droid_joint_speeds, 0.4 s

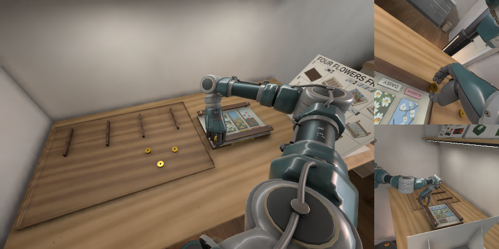R joints 73 80 -82 97 113 -107 -133, 347 -389 68, 0 1 -100, -88 48 1, 30, tips 15 24 125, 23 70 125, 6 69 125, -10 40 66, -22 39 59. Torso joints 636. Base. Head -38 46. Camera 116 -55 558, 55 -42 -72, -61 -79 0

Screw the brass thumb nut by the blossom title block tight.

[0.17, -0.12, -0.20, 0.25, -0.49, -0.28, -0.82, 0.79, 0.000, 0.015, -0.002, 0.000, -0.012, 0.000, 0.000, -0.009, 0.000, 0.000, 0.000, 0.000, 0.000, 0.000, 0.000, -0.001, 0.000, 0.000, 0.000, 0.00, 0.00]
